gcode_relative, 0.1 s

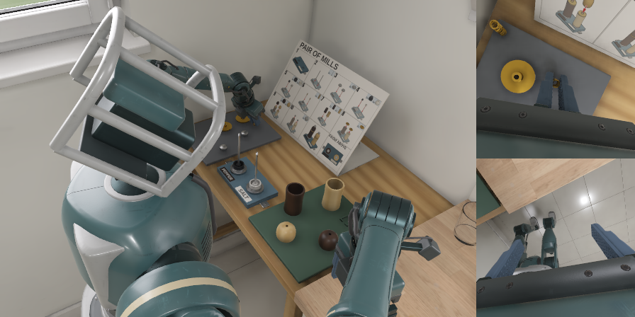R 333 -250 324, 0 0 -100, 0 -100 0, 110. L 494 632 39, 38 18 -90, 43 -90 0, 11. Base. Camera 15 -558 977, 25 71 -66, 95 -32 2

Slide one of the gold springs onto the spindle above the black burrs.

T2 G91 G1 X-4.4 Y-6.4 Z15.6 A0.0 B0.0 C-0.5 S0.3
